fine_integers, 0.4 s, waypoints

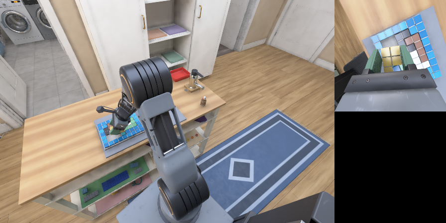R 513 18 903, 32 50 -80, 89 -45 7, 47. Base. Camera -1 113 1514, 50 -45 -74, -67 -74 0
51333,1788,90267,-23230,-14742,-8248,4735,0,0,0

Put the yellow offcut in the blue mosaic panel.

52465,3932,88251,-20579,-16116,-7618,3720,-4,0,1
